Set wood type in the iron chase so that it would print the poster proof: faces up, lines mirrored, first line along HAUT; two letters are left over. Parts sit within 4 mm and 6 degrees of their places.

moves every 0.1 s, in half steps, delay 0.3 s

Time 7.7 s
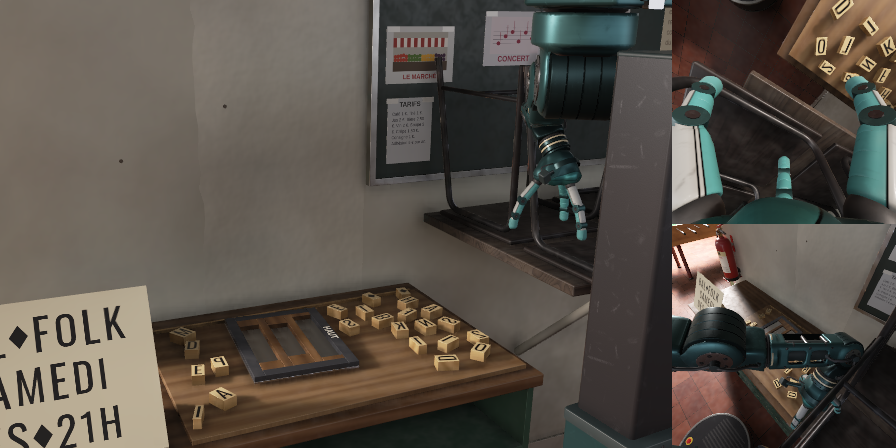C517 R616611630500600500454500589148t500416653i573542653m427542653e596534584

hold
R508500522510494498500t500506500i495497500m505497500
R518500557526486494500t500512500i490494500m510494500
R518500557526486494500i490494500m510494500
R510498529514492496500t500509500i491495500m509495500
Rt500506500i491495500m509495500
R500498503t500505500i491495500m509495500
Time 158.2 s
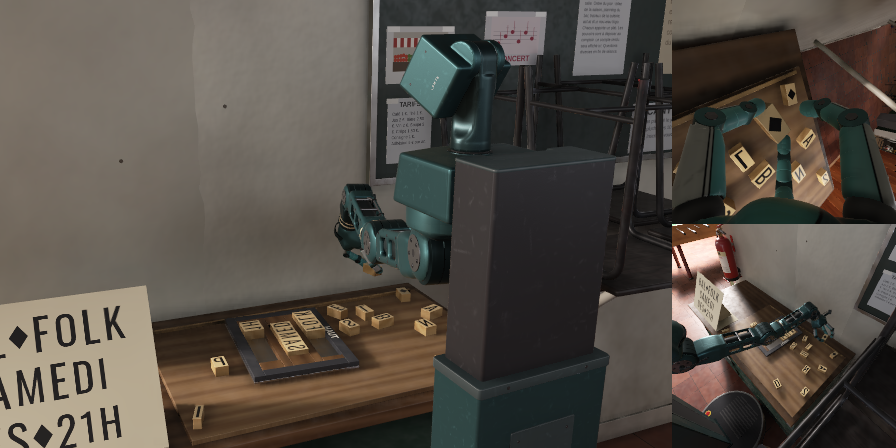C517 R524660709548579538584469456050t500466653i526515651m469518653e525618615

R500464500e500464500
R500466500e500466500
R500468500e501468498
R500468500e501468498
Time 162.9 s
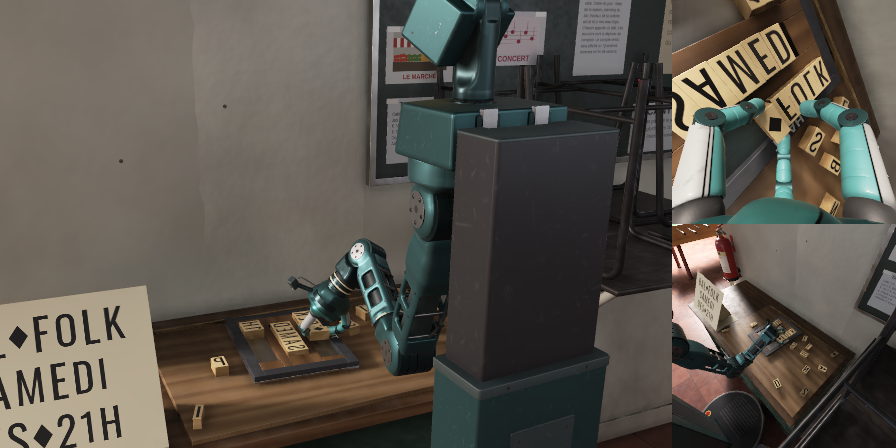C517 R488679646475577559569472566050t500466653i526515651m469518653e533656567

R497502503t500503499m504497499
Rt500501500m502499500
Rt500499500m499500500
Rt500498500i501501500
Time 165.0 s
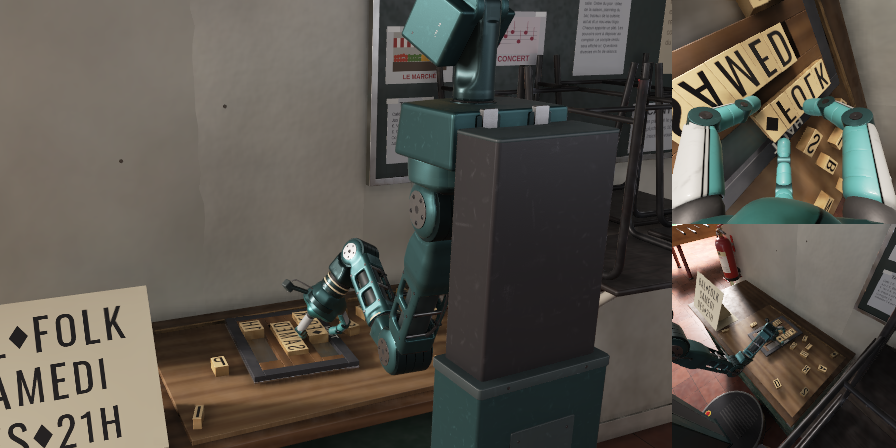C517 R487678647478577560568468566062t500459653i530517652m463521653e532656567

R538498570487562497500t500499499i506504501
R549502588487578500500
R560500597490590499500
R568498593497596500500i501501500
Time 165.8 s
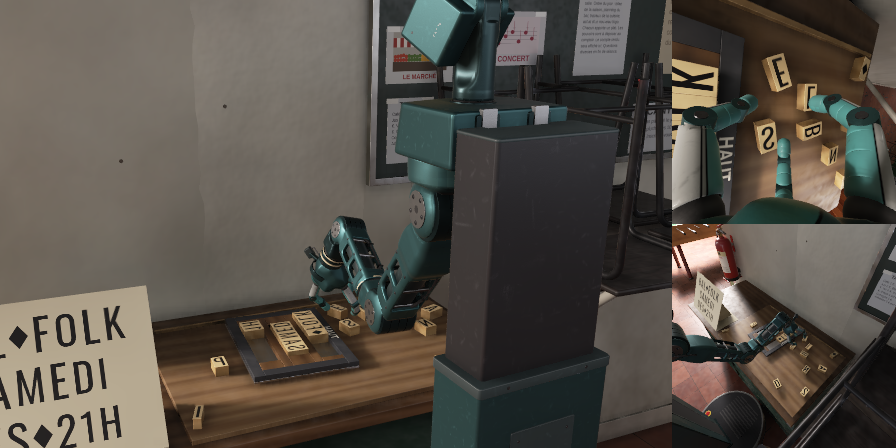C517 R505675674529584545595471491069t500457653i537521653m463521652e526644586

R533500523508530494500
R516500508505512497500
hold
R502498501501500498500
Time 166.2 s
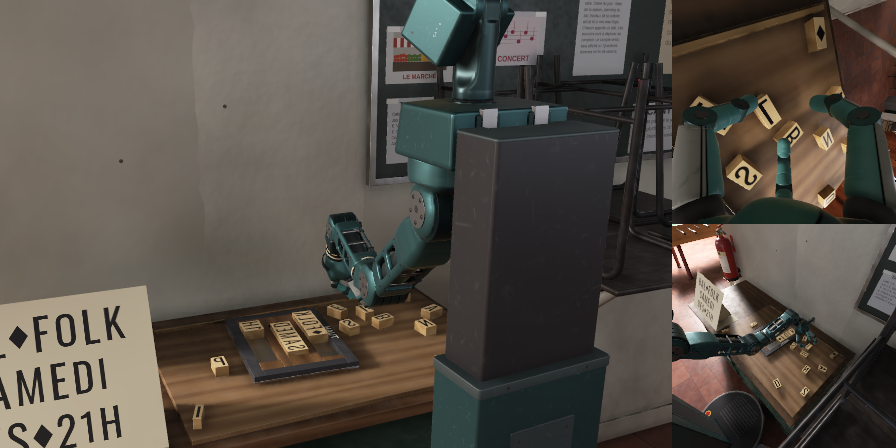C517 R518674685552579531579469448069t500457653i537521652m463521652e523634596

R500500500
hold
hold
hold
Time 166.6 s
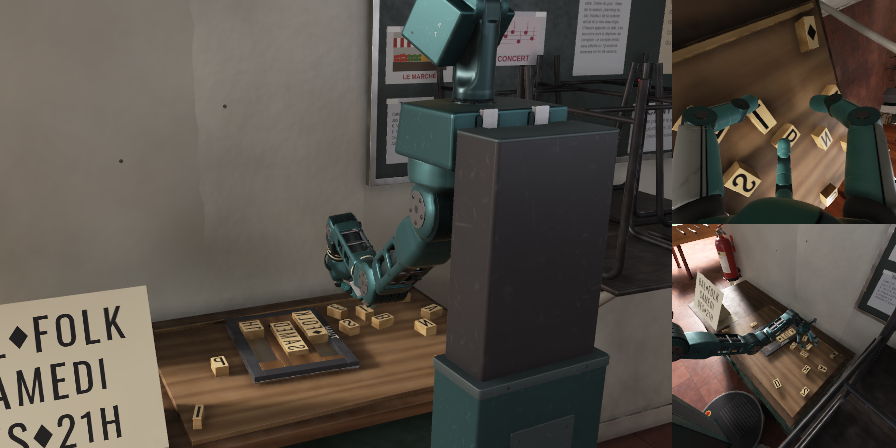C517 R520674686554578531577469444069t500457653i537521652m463521652e523633596

R499512504500502500500
R499526507499502502500
R499530507
R500530503502502501500
R500524500
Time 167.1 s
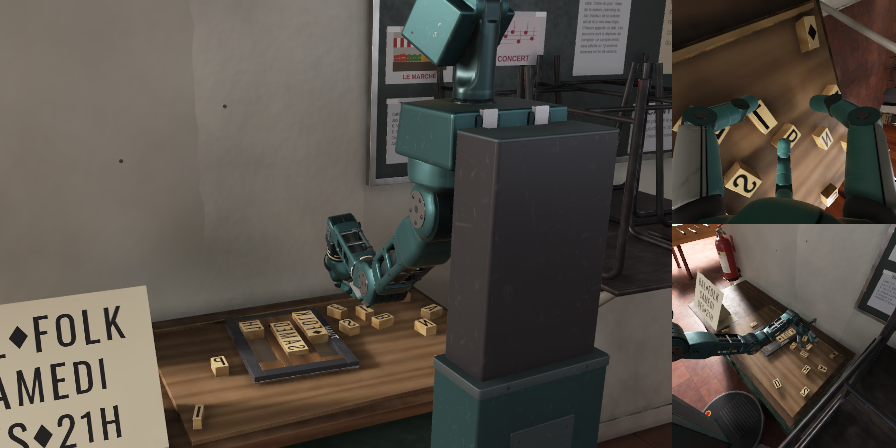C517 R520675686554578530577469444069t500457653i537521652m463521652e523632597

R498518499t500503500i498499500m502499500
R500508500t500509500i493496500m507496500
R500504500t500512500i490494500m510494500
Rt500502500i498499500m502499500
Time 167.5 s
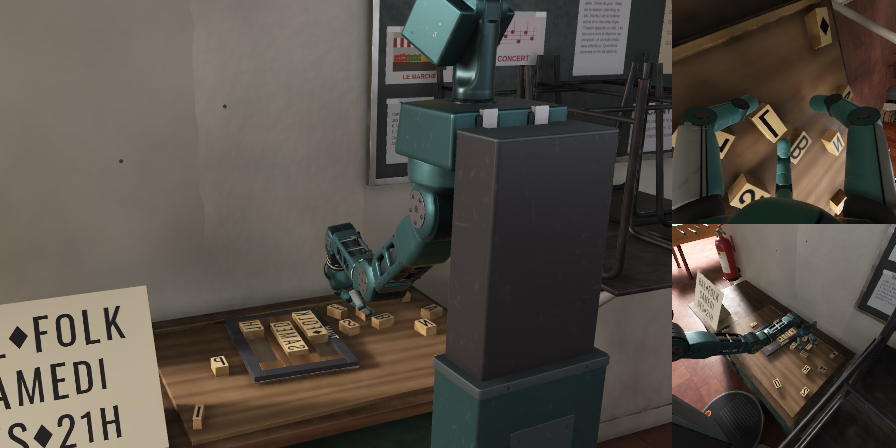C517 R520681687554579530576469443069t500457653i537521652m463521652e523632597

Rt500503499i496497499m504498499
hold
Rt500505499i495497499m506497499
hold
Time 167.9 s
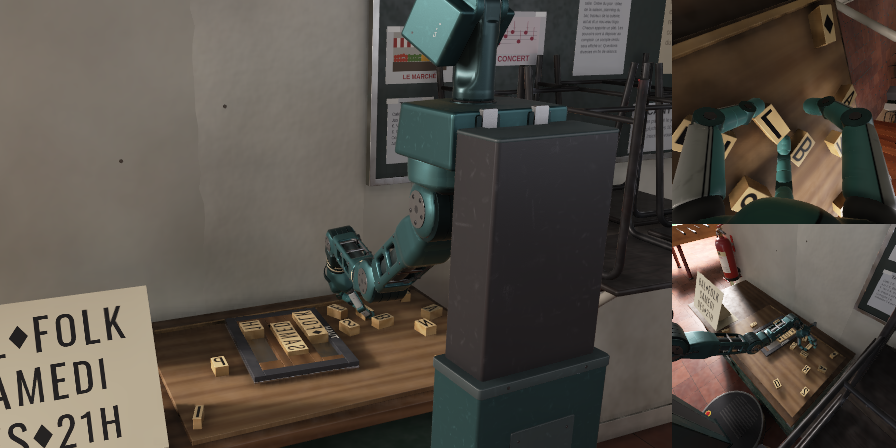C517 R520683687554579530576469443054t500465653i530517653m469518652e523632597

R501500498
hold
R501498498
R501484498
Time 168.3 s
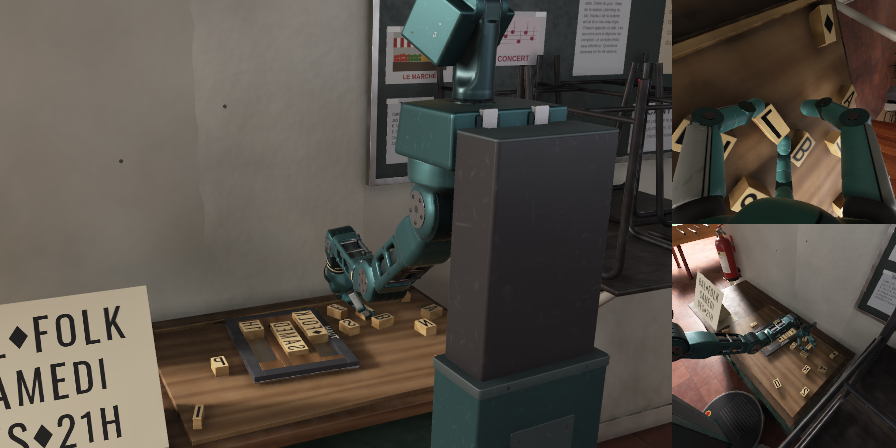C517 R520683687554579530576469443051t500465652i527515652m469518652e523632597

R498466499
R497452497499496502500
R494448492497492500500
R485464480496482502500
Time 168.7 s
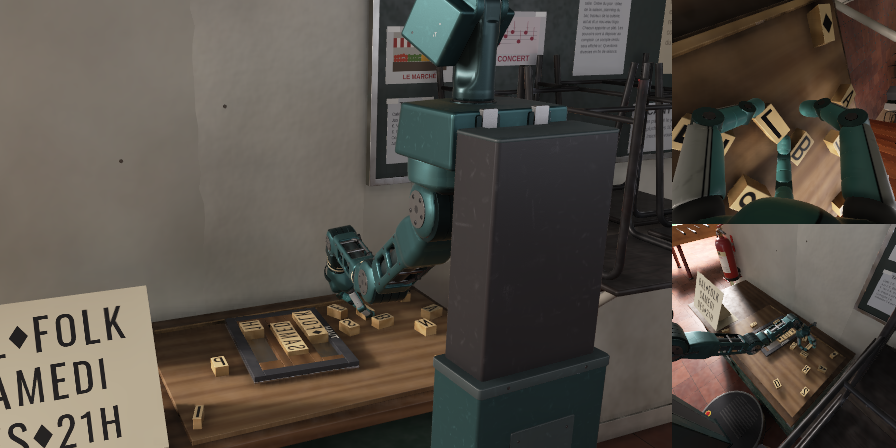C517 R520682687554579530576469443050t500465652i526515651m469518652e523632597

R474484465493470505500
R464496446494454508500
R455498432494438510500
R451500418497428510500
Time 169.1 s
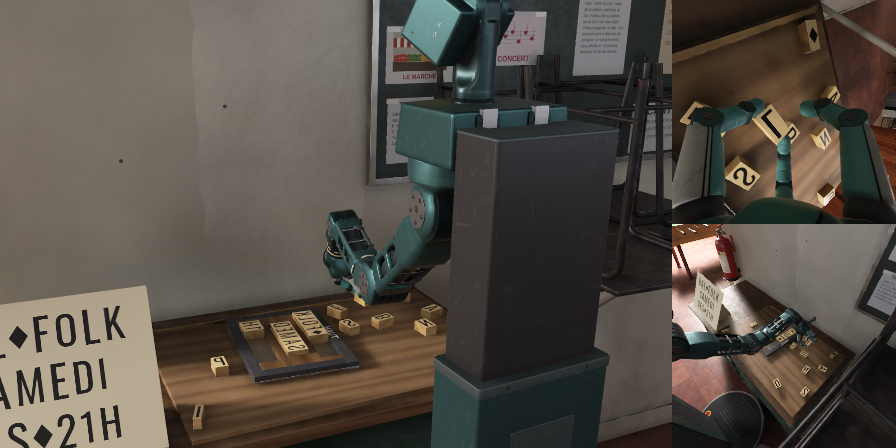C517 R518672685551580533581470449050t500465652i526515651m469518652e523634596

R448500412498422512500
R448500410501422511500
R451500409505424509500
R455502410508426509500
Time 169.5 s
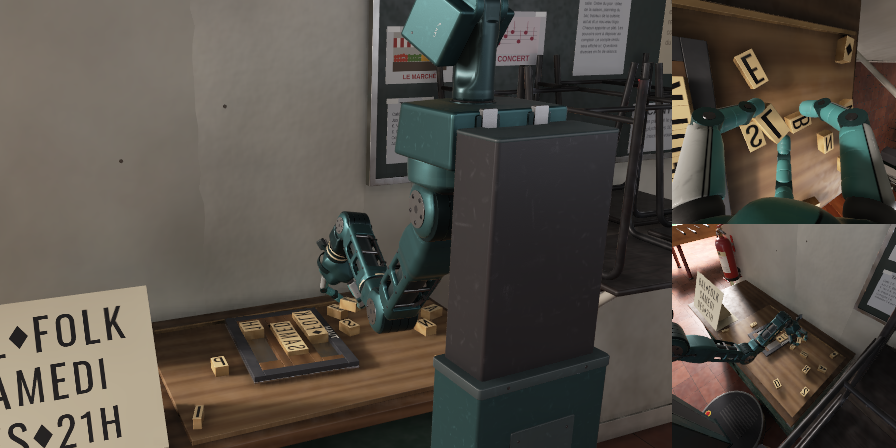C517 R508671671527584547596474490050t500465652i526515651m469518652e527645584

R458502416509432508500
R467502433508446506500
R476506454506462505500
R486510476503480503500
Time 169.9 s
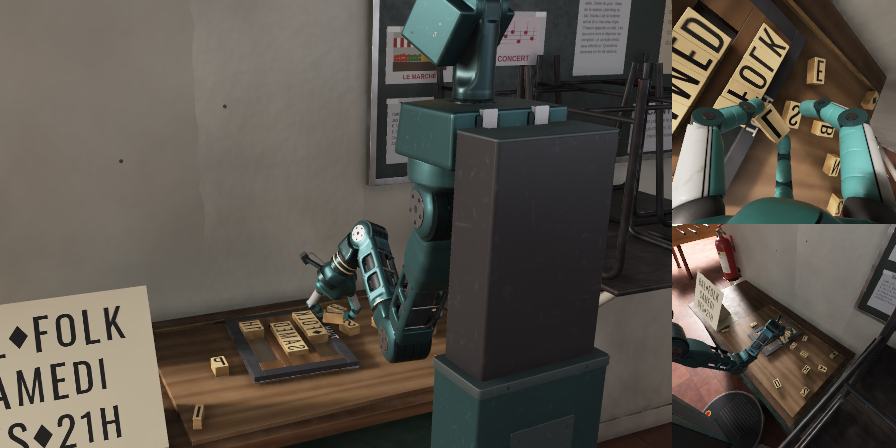C517 R497671651491582556588480543050t500465652i526515651m469518652e533654572

R494510492502492501500
R497506497
hold
R500500500
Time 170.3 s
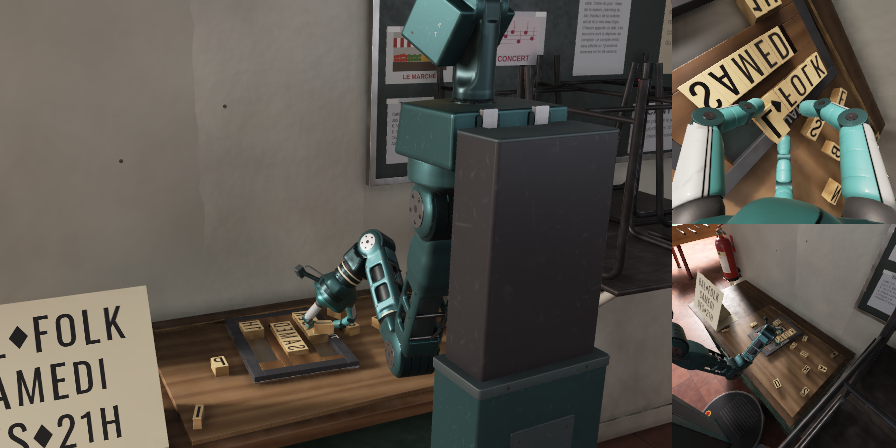C517 R491672641472578555573480566050t500465652i526515651m469518652e535657566

hold
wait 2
R501510498
R500522497502502501500
R500526497
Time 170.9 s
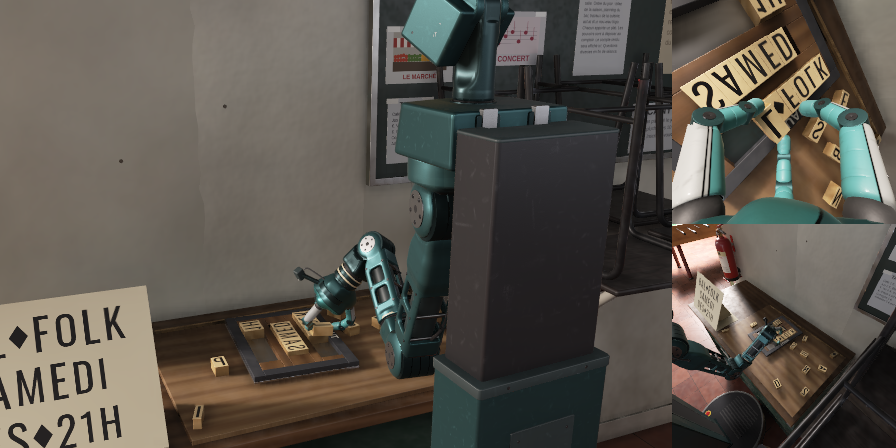C517 R490673640471578555572480567050t500465652i526515651m469518652e535657565

R501520498
R503512500
R502506501501500498500
R499502502502500494500
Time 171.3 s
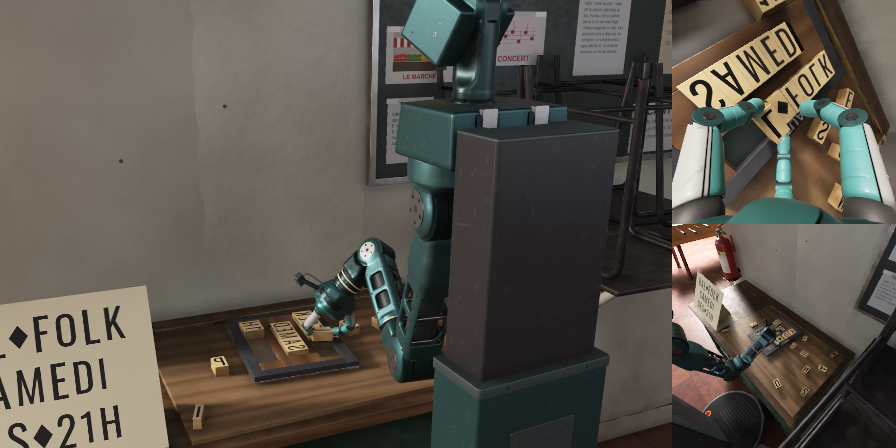C517 R491676640471578556572480566050t500465652i526515651m469518652e536658563

R497502500503500490500
R494504501506500487500
R494506501506500484500
R494508501503500490500
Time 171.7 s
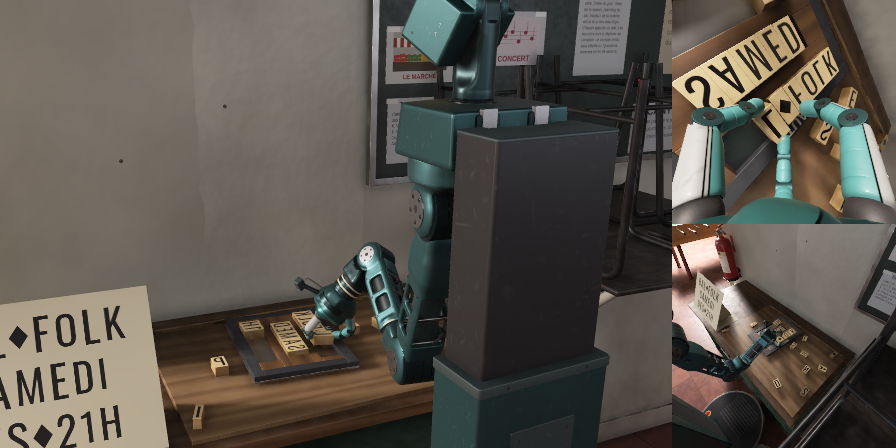C517 R491678640472578556572478566050t500465652i526515651m469518652e536658562

R496508502
R497506503
R499502504t500503499m504498499
Rt500501500m501499500
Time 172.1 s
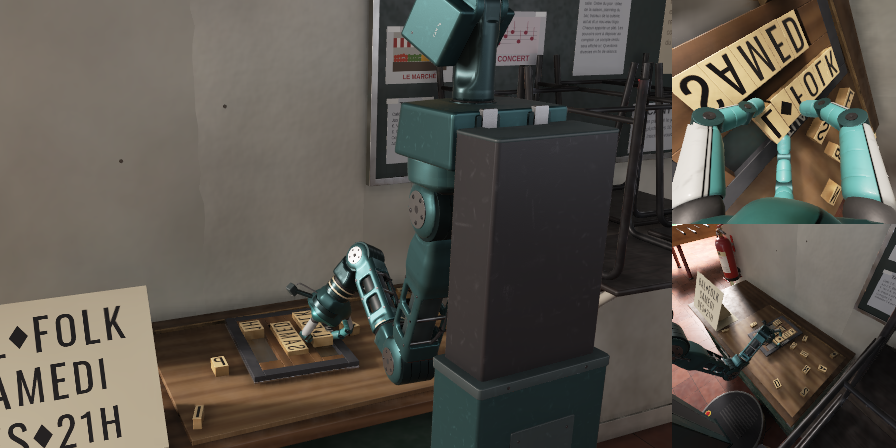C517 R490679640479578559569469565050t500465652i526515651m469518652e534658562

R499502502t500499500m499500500
Rt500498500i501501500m499501500
Rt500497500i502501500m498501500
Rt500497500i503502500m498501500
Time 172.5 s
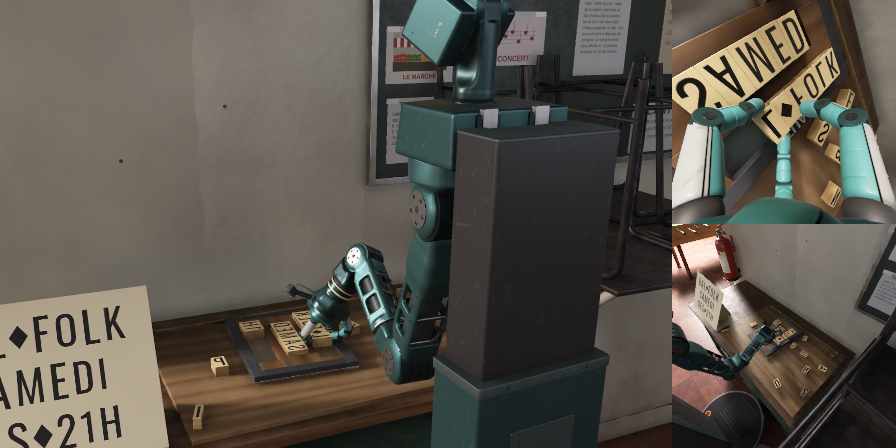C517 R489680641479578559569469565050t500465652i526515651m469518652e533658562

hold
Rt500497501m498501500
Rt500497501m498501500
Rt500496501m498501500
Rm498501500
hold
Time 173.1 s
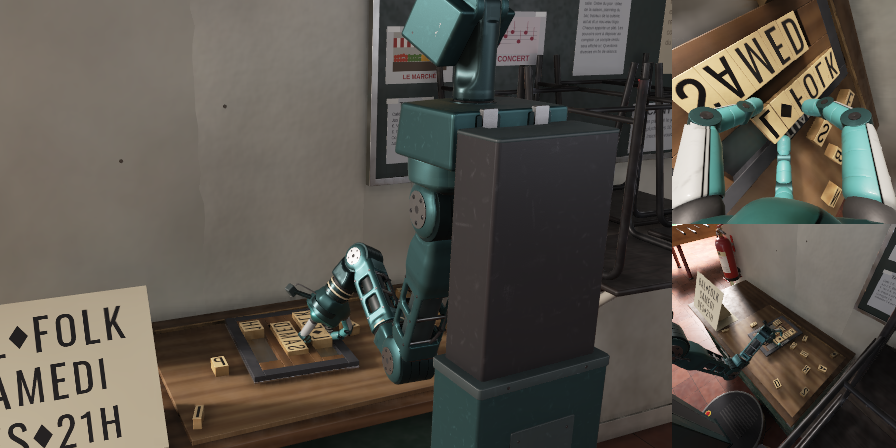C517 R489680641479578559569469565055t500463652i529517652m468519652e533658562

Rt500495501
R500502500m498501501
R500490500
R501478498
R510472503497504500500t500501500i503502500m502499500
R525476508493512502500t500499500i506504501m499500500
R549484513485522506500i507504501m498501500
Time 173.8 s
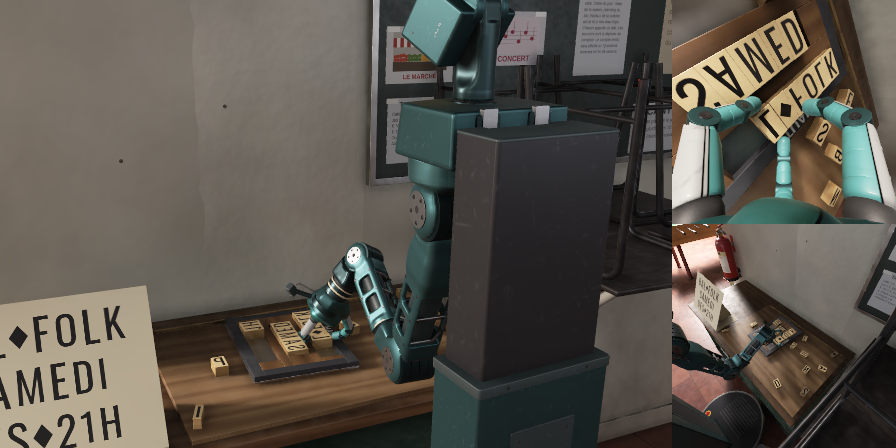C517 R490679641479578559569469565060t500460653i529517652m465520653e533658562

R574492515478530508500i506503501
R592496517474538509500t500499499
R605498517474546509500
R611500517474548509500
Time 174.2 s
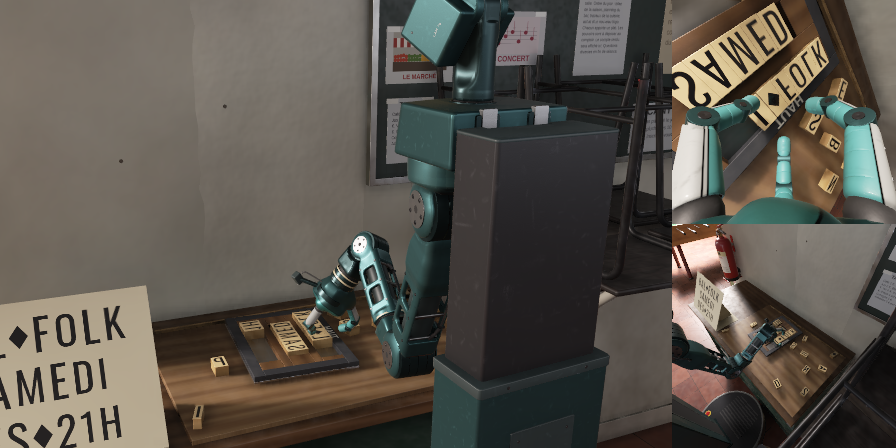C517 R495674642483581556575474560064t500458653i534519652m465520653e534657566

R612500515477548509500
R611500514478548508500
R610502511479548506500
R612502510481546505500
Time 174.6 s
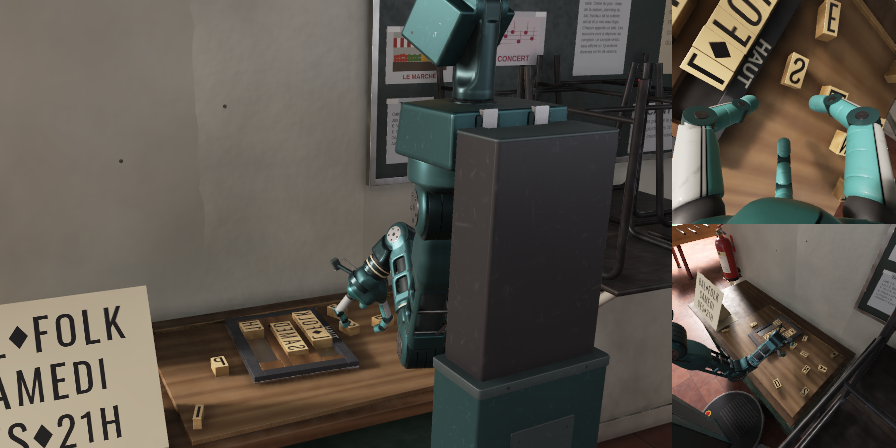C517 R517674646492590543593490537068t500458652i537521653m463521653e541655571

R612502510482544503500
R612504510482542500500
R611504507482542500500
R610504506484544500500
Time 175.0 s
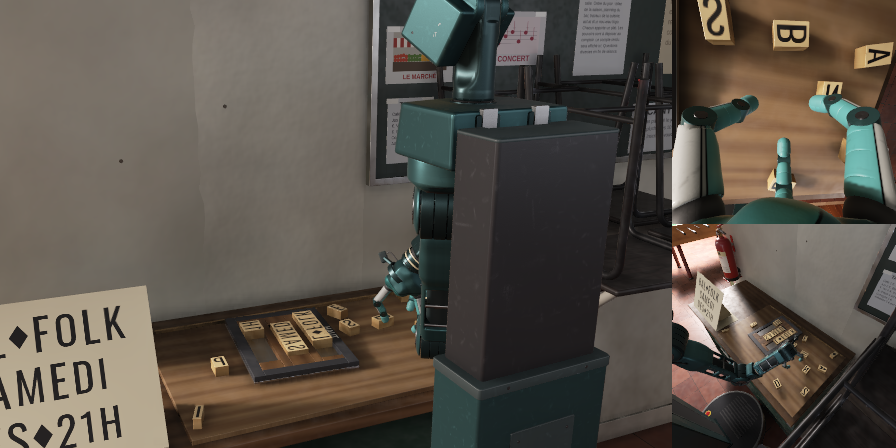C517 R539674648499595531600499507068t500457652i537521653m463521653e550652576

R610504506486544498500
R600502502488540498500
R584500502491534498500
R560500500494524498500
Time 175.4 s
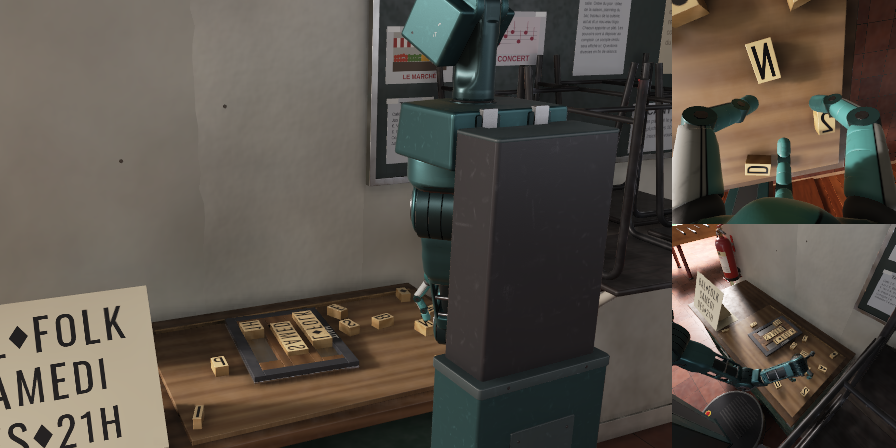C517 R567675650506599514596499471068t500457652i537521653m463521653e560648581

R537500499498514499500
R517500498500508497500
hold
hold
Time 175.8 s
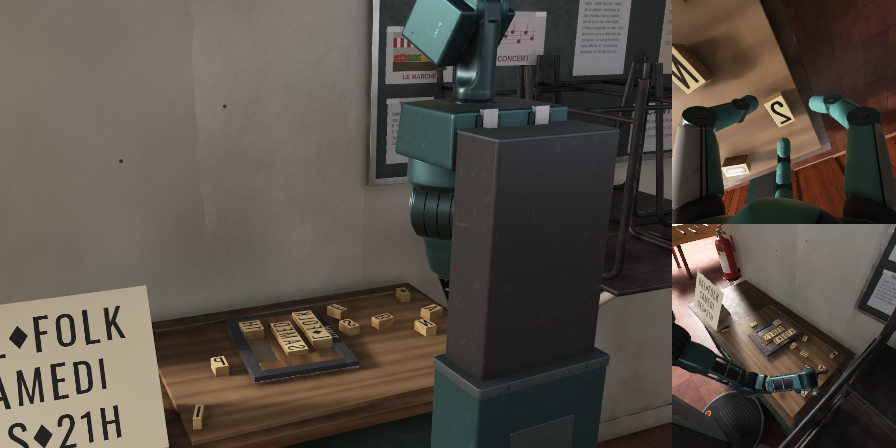C517 R585676650509599505585495448068t500457652i537521653m463521653e568643584

hold
hold
R498514499502498501500
R497526500
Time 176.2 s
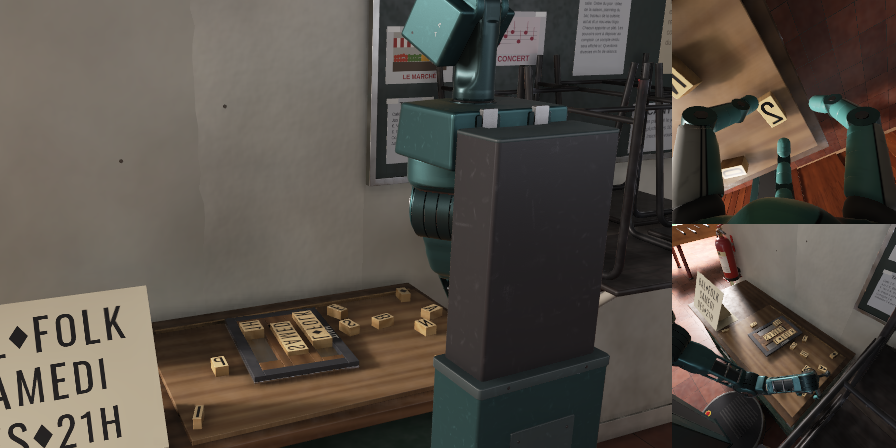C517 R587676650510599504583494445068t500457652i537521653m463521653e569643584

R498532499
R500530500
R500526500
R500518500t500502501i497498500m503498500
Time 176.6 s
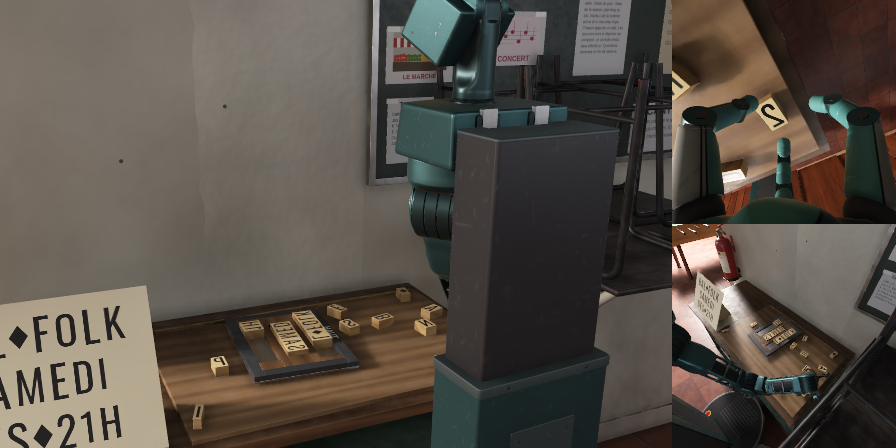C517 R587679650509599505584495445068t500457652i537521653m463521653e568644583

Rt500508501i492496500m508496500
R498502499t500512500i490494500m510494500
Rt500503499i496498499m504497499
R500500500t500503499i495497499m505497499
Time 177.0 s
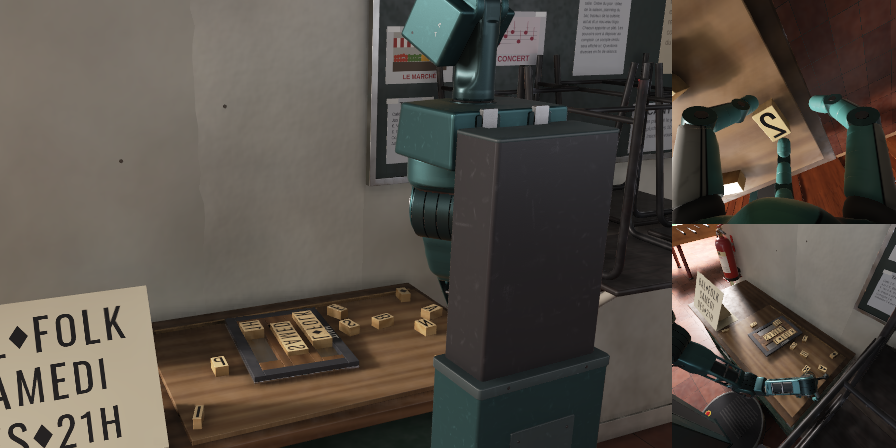C517 R587684650510599505584495445068t500458652i536521653m464521653e567645581

Rm505497498
Rt500506499i496498499m506497499
R500500500
hold
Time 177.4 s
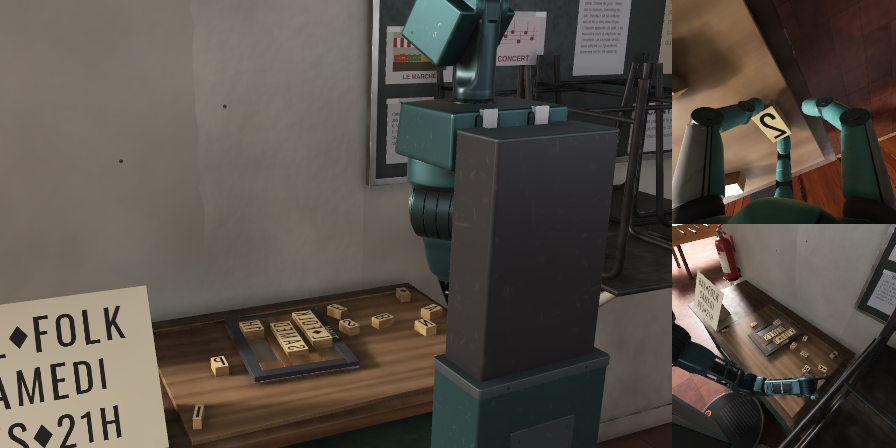C517 R587685650510599505584495445054t500463652i529517652m469518653e567645581

hold
R500498500
R500484500
R499468502
R495454503500496500500
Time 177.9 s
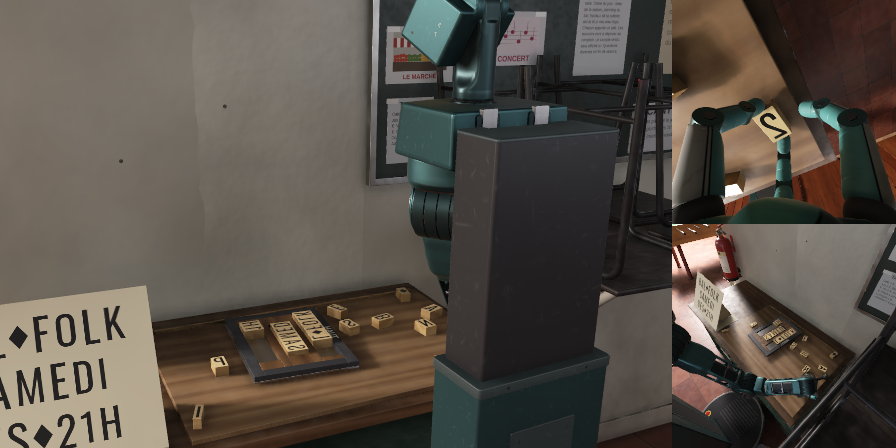C517 R587685650510599505584495445050t500465652i525515651m470517653e567645581

R485448508501490498500
R465462523505478494500
R444482536507464488500
R421490548508450484500
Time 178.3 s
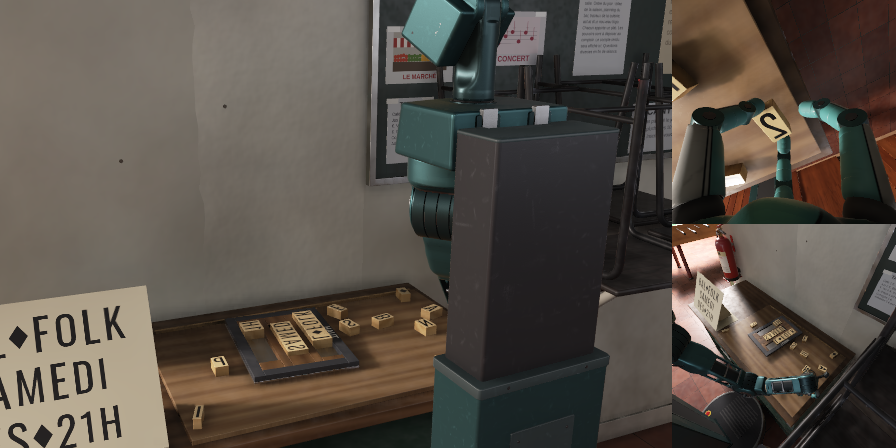C517 R587680650510599505584495446050t500465652i525515651m470517653e568644583

R404492558511438481500
R396492562514432477500
R393492562513430475500
R392490561510428472500
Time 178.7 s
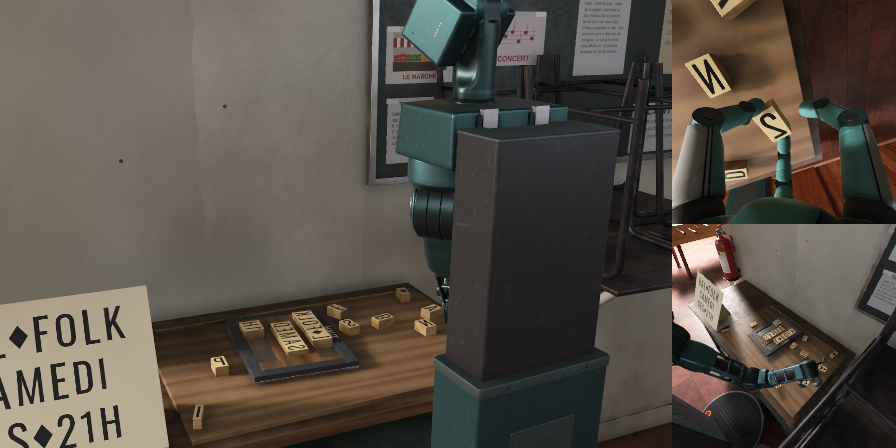C517 R575673658515598514595490469050t500465652i525515651m470517653e563642588

R393492559507426470500
R393492557504424464500
R390494551501420462500
R391496540496416461500
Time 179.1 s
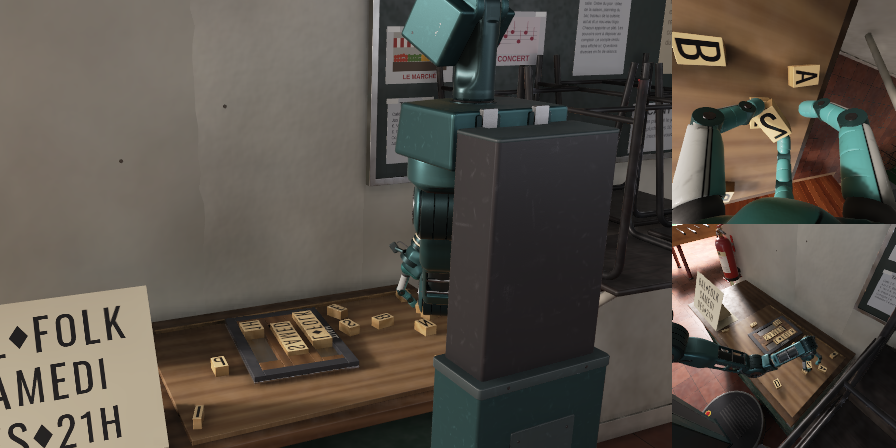C517 R552671671521592532594472519050t500465652i525515651m470517653e550637595

R396500528492414460500
R403502513488412459500
R409502500484412460500
R415502486481414463500
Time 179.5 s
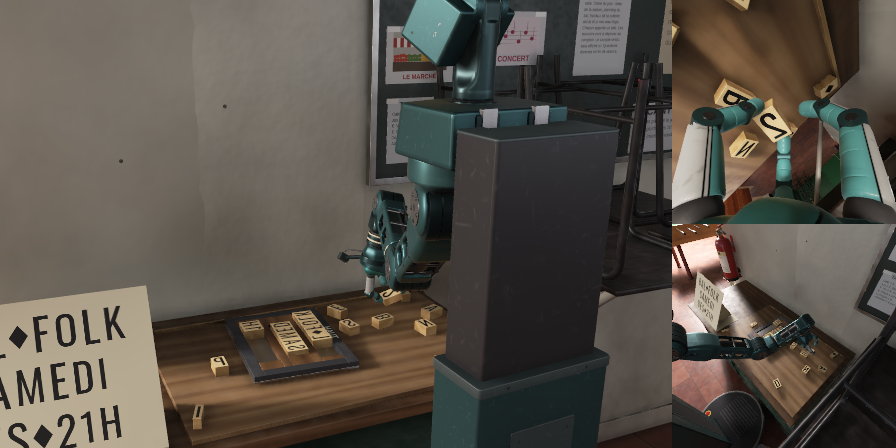C517 R532670682523586545563451560050t500465652i525515651m470517653e534627604

R420502477478414464500
R426502470477414465500
R429498464476412467500
R429496457474412468500
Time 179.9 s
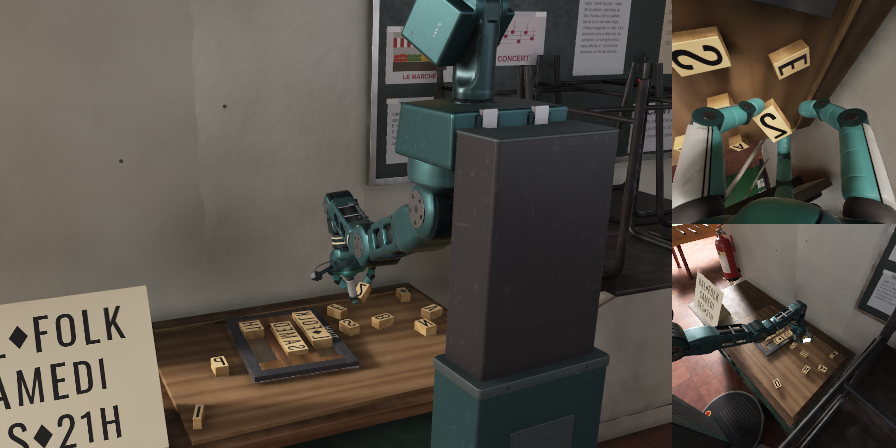C517 R509671683516585550488451587050t500465652i525515651m470517653e519616607

R428494453473414467500
R427492447472414468500
R424486442469412472500
R421484432466414475500t500504499m506496498
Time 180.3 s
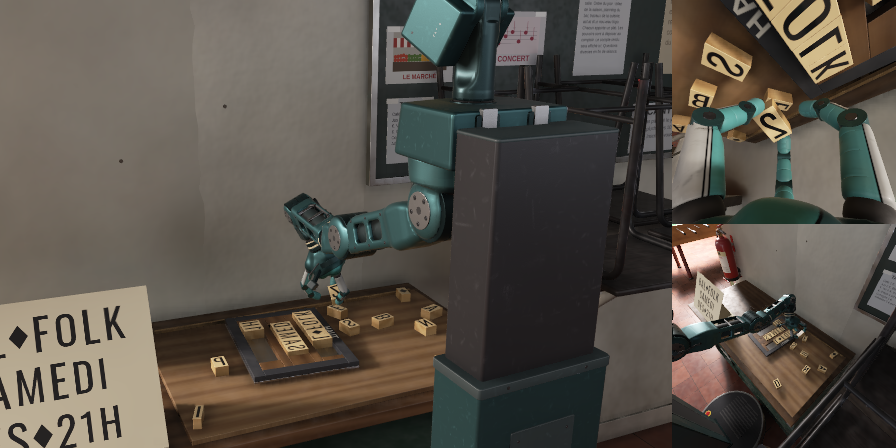C517 R493671675507590542426477563050t500465652i525515651m470517653e506611604

R418482429464414478500
R418480424461412481500
R418478424462414484500
R427480429466422487500
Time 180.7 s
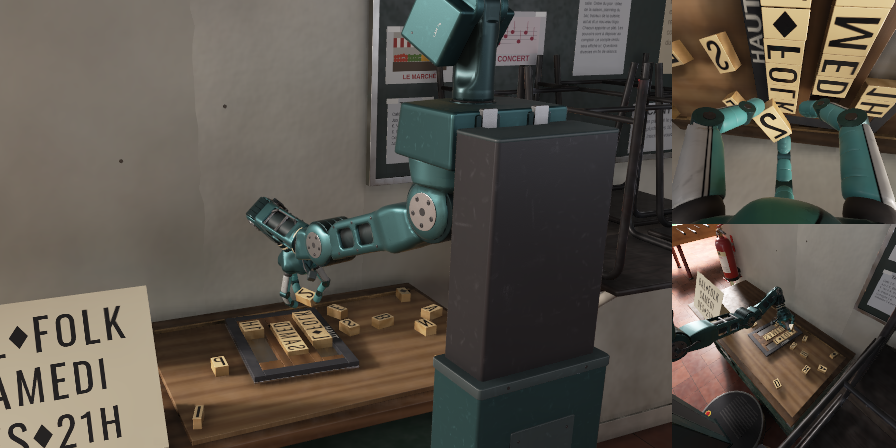C517 R476668662506597525400505506050t500465652i525515651m470517653e495613596

R439482439471434491500
R459488455480452493500
R476490475488470495500
R491496489494486498500
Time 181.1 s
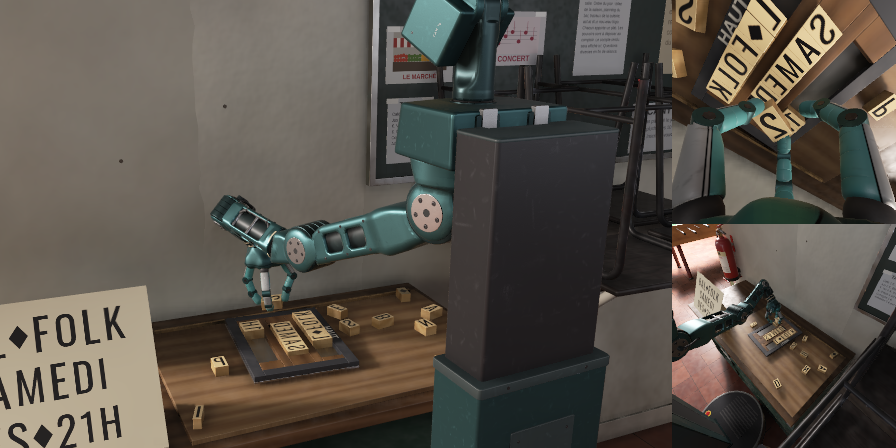C517 R459664645510599502418510444049t500465652i525515651m470517653e486612588

R497500497497496500500
hold
hold
hold
